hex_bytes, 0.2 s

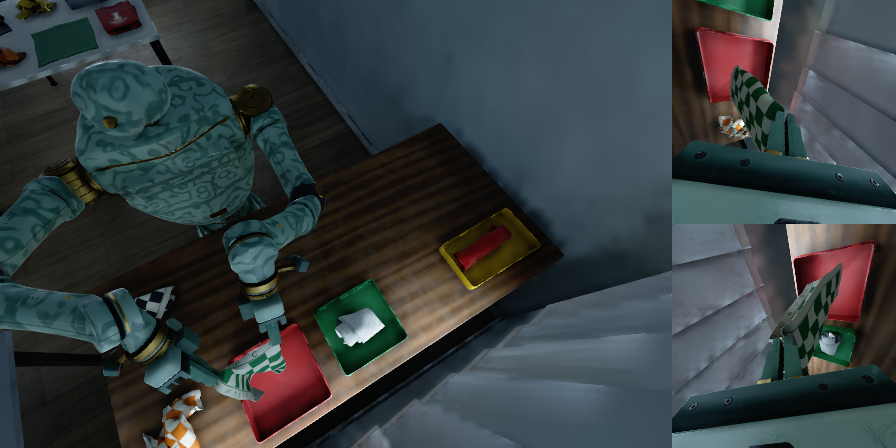R -240 635 -21, 48 79 -39, -40 59 70, 3. L -124 635 48, 10 78 -62, 41 -60 -69, 2. Base. Camera 1005, 0 91 42, 100 0 0

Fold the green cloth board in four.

7BA92972B77380B832F787E16D371687E8027EFF7D800800800
